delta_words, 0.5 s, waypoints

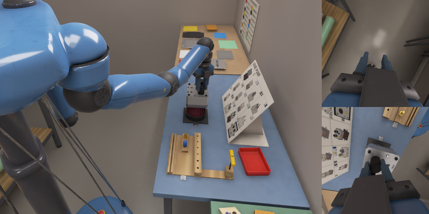R 191 621 1020, 0 100 0, -94 0 -33, 32. L -514 647 1177, -8 90 43, 99 0 17, 41. Base. Camera 1650, -2 59 81, 100 3 0

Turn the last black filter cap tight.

R down 1 cw 43 close 32 L right 0 B500500500
